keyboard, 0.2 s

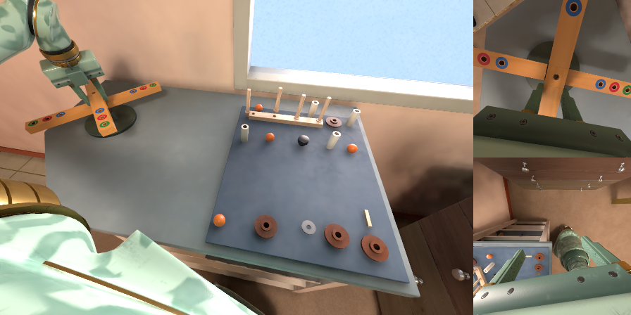R 455 174 -12, 0 100 0, 5 0 -100, 110. L -413 324 475, -9 99 14, 82 -1 57, 34. Base. Head 30 52. Camera 431, 0 79 62, 100 0 0

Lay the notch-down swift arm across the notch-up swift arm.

L> f4 x13
